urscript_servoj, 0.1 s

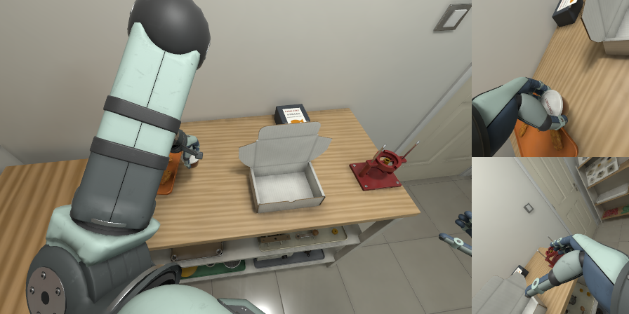R joints 138 97 20 133 -7 14 -13, 477 -231 285, 46 88 -9, 87 -47 -16, 81, tips 13 -10 103, 18 89 104, 3 90 105, -11 90 102. L joints 131 4 -42 125 -33 18 -8, 407 391 142, -12 -5 -99, -94 -33 13, 44, tips 13 -12 104, 18 -68 105, 3 -69 105, -11 -64 102. Torso joints 835. Base. Head 32 52. Camera 117 40 702, 52 33 -78, 54 -84 0
servoj([2.4055, 1.6941, 0.3512, 2.3226, -0.1302, 0.2494, -0.2238]) # right
rq_move(0) # right
set_thumb([0.013, -0.010, 0.103]) # right
set_index([0.018, 0.089, 0.104]) # right
set_middle([0.003, 0.090, 0.105]) # right
set_ring([-0.011, 0.090, 0.102]) # right
servoj([2.2939, 0.0669, -0.7398, 2.1898, -0.5782, 0.3151, -0.1362]) # left
rq_move(115) # left
set_thumb([0.013, -0.012, 0.104]) # left
set_index([0.018, -0.068, 0.105]) # left
set_middle([0.003, -0.069, 0.105]) # left
set_ring([-0.011, -0.064, 0.102]) # left
set_torso([0.835])
set_base([0.000, 0.000, 0.0000])
set_head([0.5670, 0.9003])

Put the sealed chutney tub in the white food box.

servoj([2.4048, 1.6949, 0.3497, 2.3223, -0.1320, 0.2479, -0.2267]) # right
servoj([2.3233, -0.1351, -0.6025, 2.2733, -0.4842, 0.3478, 0.0850]) # left
rq_move(161) # left
set_thumb([0.013, -0.024, 0.102]) # left
set_index([0.018, -0.061, 0.104]) # left
set_middle([0.003, -0.063, 0.104]) # left
set_ring([-0.010, -0.062, 0.102]) # left
set_base([0.000, 0.000, -0.0001])
